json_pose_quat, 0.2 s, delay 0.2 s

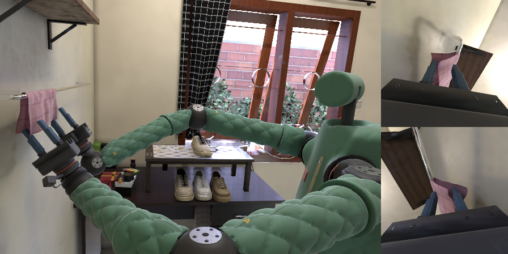R 1043 172 1302, 54 18 82, 78 25 -57, 36. L 988 342 1290, 55 17 82, -78 -25 57, 36. Base. Camera 466 980 1457, 14 -97 -19, -99 -15 6
{"right": {"position": [1.043, 0.172, 1.302], "rotation": [0.771, -0.243, 0.176, -0.561], "gripper": 0.036}, "left": {"position": [0.988, 0.342, 1.290], "rotation": [0.563, 0.177, 0.242, 0.770], "gripper": 0.036}, "base": [0.000, 0.000, 0.000]}

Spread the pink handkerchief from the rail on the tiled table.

{"right": {"position": [1.044, 0.172, 1.303], "rotation": [0.772, -0.243, 0.176, -0.561], "gripper": 0.000}, "left": {"position": [0.988, 0.341, 1.291], "rotation": [0.563, 0.177, 0.243, 0.770], "gripper": 0.000}, "base": [0.000, 0.000, 0.001]}
